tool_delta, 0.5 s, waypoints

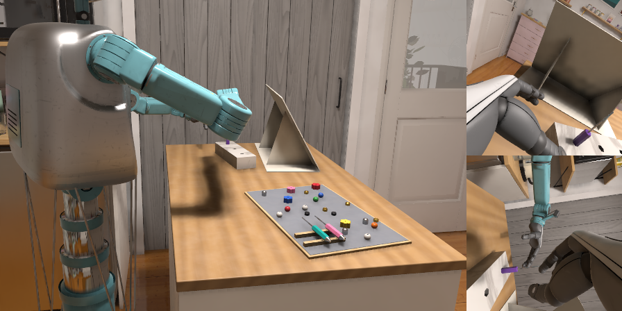R -14 302 1559, 36 70 62, -57 -35 74, 12, tips 15 28 124, 15 66 126, 6 44 74. L -56 368 1758, 48 37 -80, -82 -12 -55, 96, tips 15 12 123, 21 -106 124, 4 -106 125. Base. Camera 463, 0 27 96, 100 -2 0

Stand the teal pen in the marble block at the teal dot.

R521320422514505560499t500500500i501500500m500499500 L500500500t500500500 B500500500
